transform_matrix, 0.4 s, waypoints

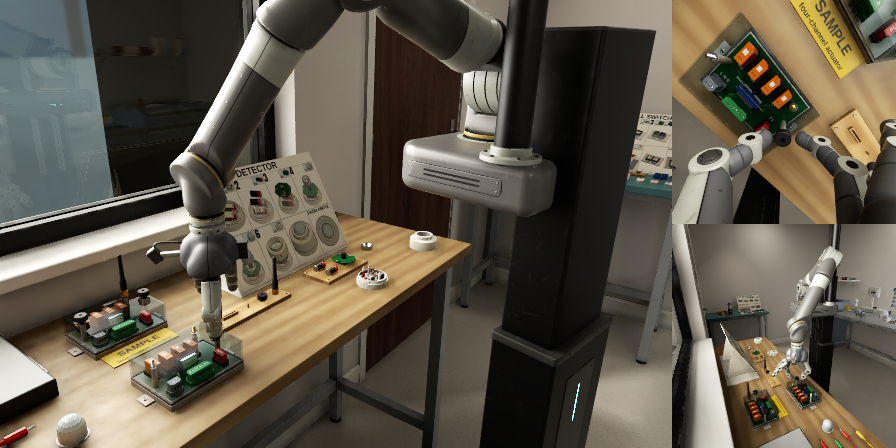R 298 484 81, 0 0 -100, 86 -51 0, 30, tips 0 -28 175, 30 121 160, 0 26 178, -30 121 160. Base. Camera -462 858 550, 71 -62 -32, -66 -75 1
matrix: 0.508 0.861 0.000 0.298 0.861 -0.508 -0.003 0.484 -0.003 0.001 -1.000 0.081; gripper: 0.030; thumb: 0.000 -0.028 0.175; index: 0.030 0.121 0.160; middle: 0.000 0.026 0.178; ring: -0.030 0.121 0.160
base: 0.000 0.000 0.000

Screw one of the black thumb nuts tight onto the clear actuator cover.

matrix: -0.263 0.965 -0.004 0.298 0.965 0.263 -0.002 0.484 -0.001 -0.004 -1.000 0.081; thumb: 0.000 -0.027 0.175; index: 0.030 0.124 0.158; middle: 0.000 0.026 0.177; ring: -0.030 0.124 0.157
